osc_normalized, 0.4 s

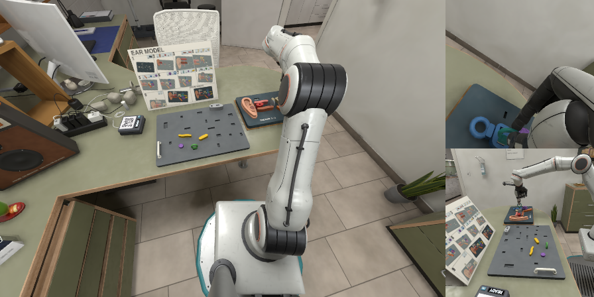R 728 -201 108, 1 -8 -100, 15 -99 8, 0, tips 21 55 176, 23 79 178, 9 64 89, -14 61 80, -31 59 72. Camera 13 156 602, 56 0 -83, 0 -100 0

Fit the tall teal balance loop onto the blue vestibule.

[0.000, 0.001, -0.053, 0.000, 0.000, 0.000, 1.00, 0.000, 0.000, 0.000, 0.000, 0.000, 0.000, 0.000, 0.000, 0.000, 0.000, 0.000, 0.000, 0.000, 0.000, 0.000]
